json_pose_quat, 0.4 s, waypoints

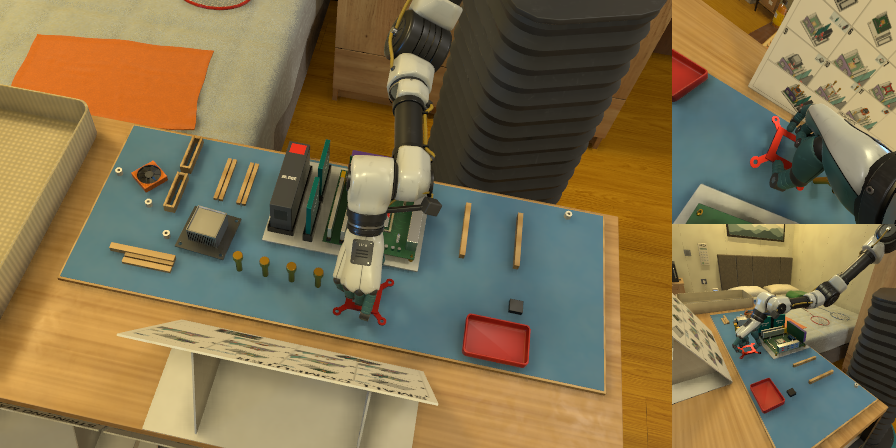R 549 -485 37, 4 10 -99, 94 -34 0, 33, tips 16 14 111, 15 79 110, 7 45 64, -10 42 57, -22 42 52. Base. Camera 1094 -677 1113, -54 12 -83, 15 99 5
{"arm": {"position": [0.549, -0.485, 0.037], "rotation": [0.031, -0.818, -0.572, -0.044], "gripper": 0.033, "thumb": [0.016, 0.014, 0.111], "index": [0.015, 0.079, 0.110], "middle": [0.007, 0.045, 0.064], "ring": [-0.010, 0.042, 0.057], "little": [-0.022, 0.042, 0.052]}, "base": [0.000, 0.000, 0.000]}

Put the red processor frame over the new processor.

{"arm": {"position": [0.512, -0.472, 0.072], "rotation": [0.031, -0.819, -0.572, -0.041], "gripper": 0.018, "thumb": [0.016, 0.023, 0.109], "index": [0.016, 0.071, 0.108], "middle": [0.007, 0.045, 0.063], "ring": [-0.010, 0.043, 0.056], "little": [-0.021, 0.042, 0.052]}}
